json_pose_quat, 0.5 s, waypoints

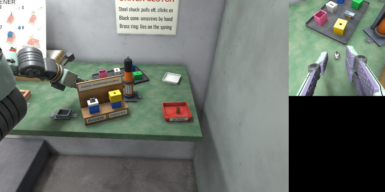R 618 190 825, 72 -1 -70, -1 -100 0, 35. Base. Camera 131 -399 1290, 69 44 -58, 54 -84 1
{"arm": {"position": [0.618, 0.190, 0.825], "rotation": [0.002, 0.921, -0.006, 0.390], "gripper": 0.035}, "base": [0.000, 0.000, 0.000]}

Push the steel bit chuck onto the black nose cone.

{"arm": {"position": [0.642, 0.189, 0.792]}, "base": [-0.001, 0.000, 0.000]}
